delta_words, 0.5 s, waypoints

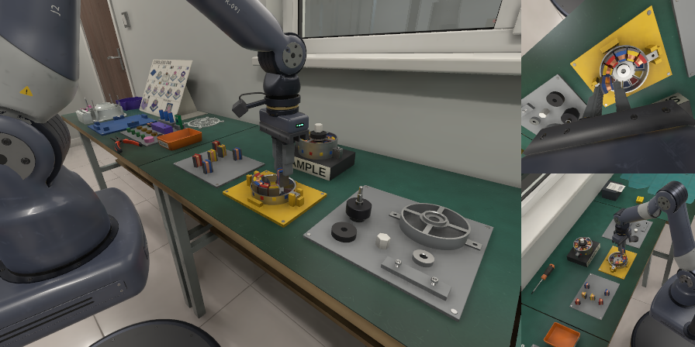R 35 253 524, 0 100 0, -50 0 87, 23. Base. Camera 343, -2 45 89, 100 6 0

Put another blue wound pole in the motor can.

R right 1 down 32 close 23
